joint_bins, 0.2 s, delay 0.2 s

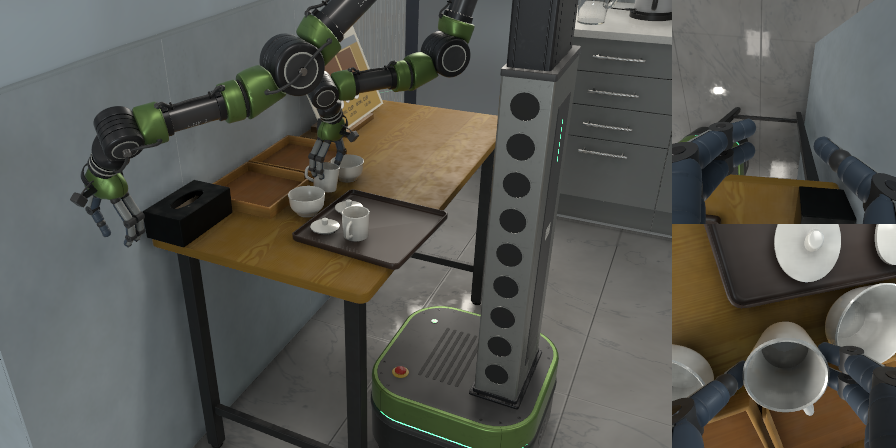R joints -48 12 77 -20 -111 -36, 395 90 77, 9 17 -98, 14 97 18, 57, tips 0 -37 145, 12 38 146, -12 37 146. L joints 53 44 40 35 -65 117, 520 714 171, -2 -4 -100, 100 -1 -2, 52, tips 0 36 145, 12 -33 146, -12 -33 146. Torso joints 725. Base. Camera -438 1542 826, 43 -77 -48, -88 -47 -3

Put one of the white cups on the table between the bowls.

129 127 128 141 129 157 85 128 128 128 128 128 128 128 128 128 128 128 128 128 128 128 106 128 128 128 128 128 128 128 128 128 128 128 128 128
